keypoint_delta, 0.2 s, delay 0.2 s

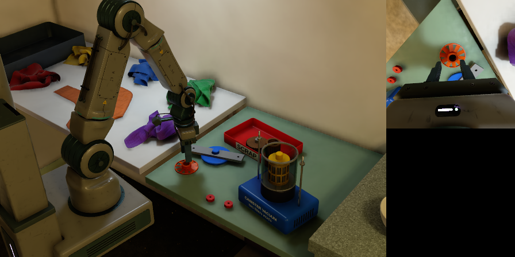R -73 951 1339, 0 100 0, -26 0 97, 46. Base. Camera 1792, -3 54 84, 100 5 0

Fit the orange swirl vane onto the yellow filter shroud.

R497520505499501500500500500 B500500500
